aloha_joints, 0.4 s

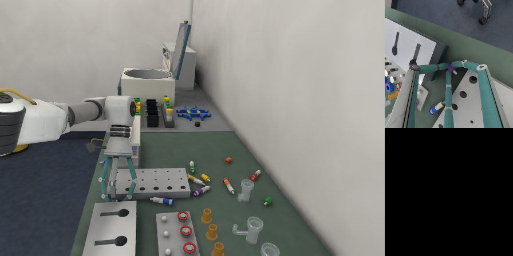R joints 60 47 -67 52 68 -106 -11, 494 -579 17, -47 -11 -87, 85 21 -49, 12, tips 0 -10 197, 13 7 198, -12 6 198. Torso joints 401. Base. Camera -43 -864 541, 91 13 -40, 17 -98 8
[1.054, 0.812, -1.168, 0.902, 1.187, -1.848, -0.194, 0.07, 0.000, -0.010, 0.197, 0.013, 0.007, 0.198, -0.012, 0.006, 0.198, 0.401, 0.000, 0.000, 0.000]

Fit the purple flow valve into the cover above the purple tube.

[1.073, 0.861, -1.155, 1.012, 1.189, -1.895, -0.196, 0.00, 0.000, -0.006, 0.196, -0.003, 0.002, 0.193, 0.005, 0.003, 0.193, 0.402, 0.000, 0.000, 0.000]
